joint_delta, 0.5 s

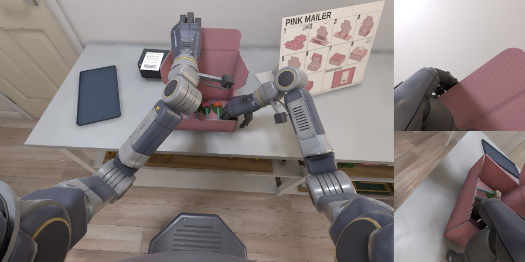R joints 32 41 -46 83 66 -96 -62, 478 -114 19, 0 1 -100, 3 100 1, 38, tips 15 20 124, 21 73 126, 4 73 126, -13 74 122, -27 76 109. L joints 5 34 -44 103 -41 -56 50, 613 36 254, 85 0 -53, -53 0 -85, 66, tips 15 -6 124, 21 -87 125, 4 -87 125, -12 -88 122, -27 -88 109. Torso joints 476. Base. Camera 103 3 563, 53 3 -85, 5 -100 0

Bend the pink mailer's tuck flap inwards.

R506493483484497521484499t500500500i500500500m500500500r500500500l500500500 L537375464451065662839499t500500500i500500500m500500500r500500500l500499499 B500500500
